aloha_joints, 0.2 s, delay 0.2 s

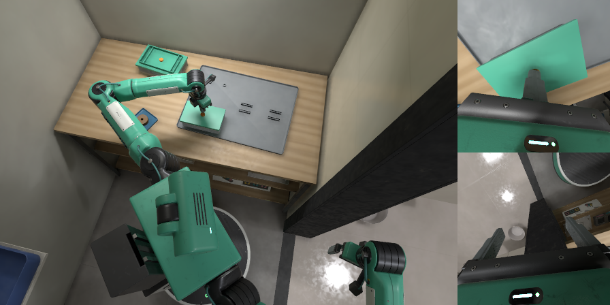R joints 139 66 -115 120 -64 99 -161, 434 -334 1092, 0 0 -100, -53 85 0, 110. L joints 107 102 -106 127 -91 91 34, 354 495 896, 1 -4 -100, 15 -99 4, 0. Torso joints 550. Base. Camera 111 -166 2014, 19 34 -92, 85 -52 -1
[1.866, 1.784, -1.843, 2.224, -1.583, 1.592, 0.596, 0.00, 2.421, 1.160, -2.006, 2.101, -1.115, 1.720, -2.802, 1.00, 0.550, 0.000, 0.000, 0.000]

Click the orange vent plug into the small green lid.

[1.870, 1.780, -1.848, 2.260, -1.610, 1.612, 1.163, 0.00, 2.418, 1.162, -2.008, 2.104, -1.119, 1.717, -2.802, 1.00, 0.552, 0.000, 0.000, 0.000]
